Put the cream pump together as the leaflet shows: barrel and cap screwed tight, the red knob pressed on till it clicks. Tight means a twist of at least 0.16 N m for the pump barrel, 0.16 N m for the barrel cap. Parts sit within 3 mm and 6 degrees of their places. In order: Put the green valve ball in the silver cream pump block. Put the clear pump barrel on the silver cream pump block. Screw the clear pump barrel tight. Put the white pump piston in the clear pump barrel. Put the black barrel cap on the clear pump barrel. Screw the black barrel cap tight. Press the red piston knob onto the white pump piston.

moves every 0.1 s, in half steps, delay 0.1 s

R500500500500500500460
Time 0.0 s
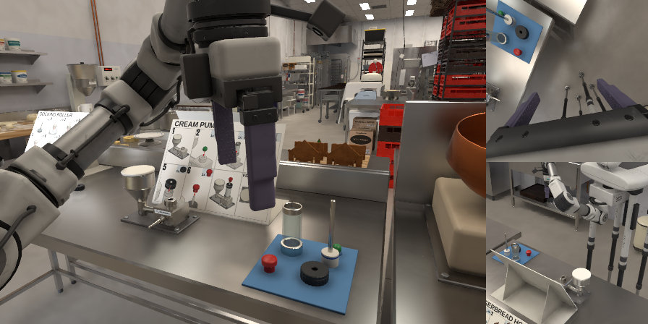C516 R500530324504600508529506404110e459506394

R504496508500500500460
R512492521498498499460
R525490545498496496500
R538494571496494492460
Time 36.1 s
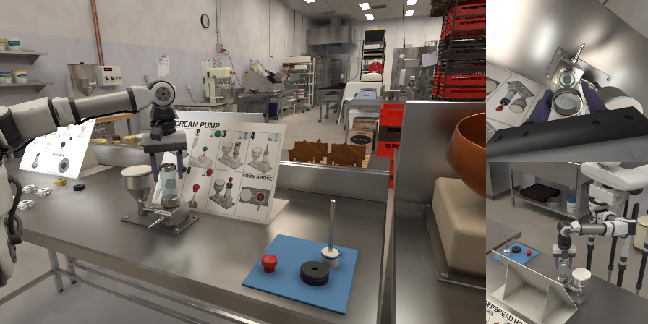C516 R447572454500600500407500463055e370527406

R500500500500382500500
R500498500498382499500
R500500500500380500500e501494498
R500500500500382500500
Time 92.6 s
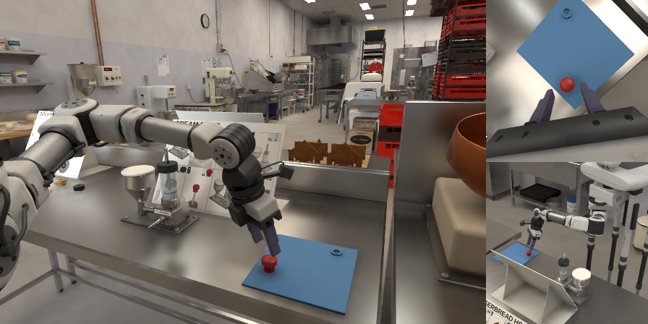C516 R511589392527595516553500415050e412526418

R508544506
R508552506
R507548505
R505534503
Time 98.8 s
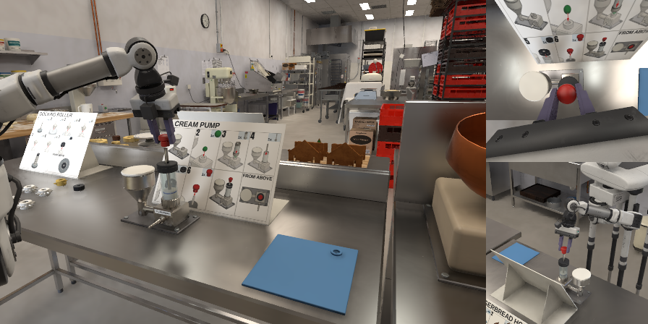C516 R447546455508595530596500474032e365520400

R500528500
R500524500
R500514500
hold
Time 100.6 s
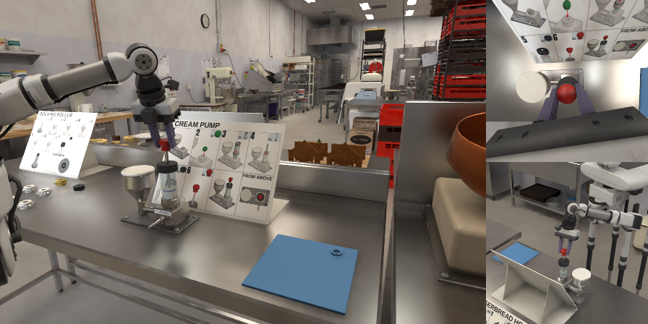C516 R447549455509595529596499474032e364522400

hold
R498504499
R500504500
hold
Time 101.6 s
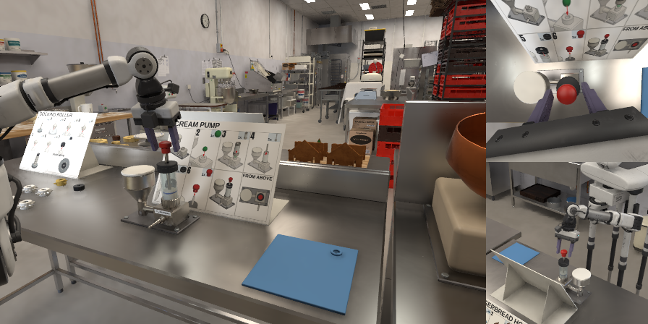C516 R447550455509595529596499474054e364522400

R488432462
R485432442
R483446431
R484464440
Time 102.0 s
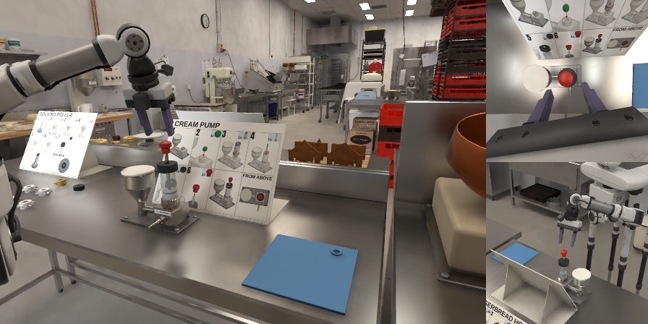C516 R445538448509595530596499474054e363516397

R489478457
R493490478
hold
hold
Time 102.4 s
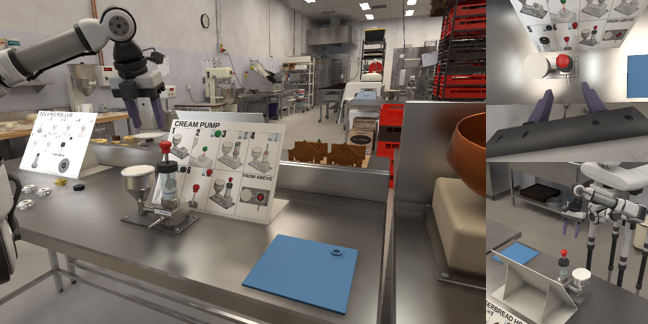C516 R443532438509595530596499474054e359513392

hold
hold
hold
hold
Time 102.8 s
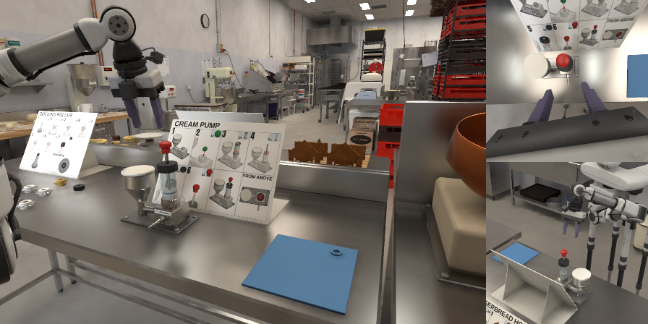C516 R443532438509595529596499474054e359513392

hold
hold
hold
hold
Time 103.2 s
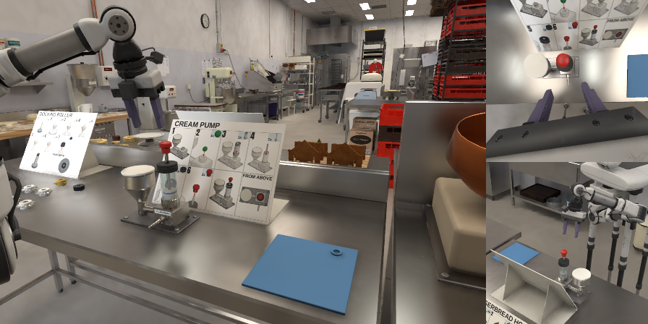C516 R443532438509595529596499474054e359513392

done
